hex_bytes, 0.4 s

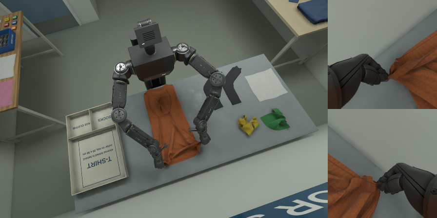R -90 1129 -1, 3 99 -11, 25 -11 -96, 0, tips 12 37 104, 19 46 107, 4 36 102, -11 38 103, -23 40 92. L 208 1128 154, 3 100 -6, -43 7 90, 0, tips 13 -36 105, 18 -41 105, 3 -38 105, -10 -38 102, -23 -40 92. Base. Camera 1187, -6 93 35, 100 7 0

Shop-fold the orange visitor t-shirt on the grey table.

7558317EA7DF7FA7CCFED80080080080080080080080080080080080080080080073C6DF7F38607E8877FFF800800800800800800800800800800800800800800800800800800
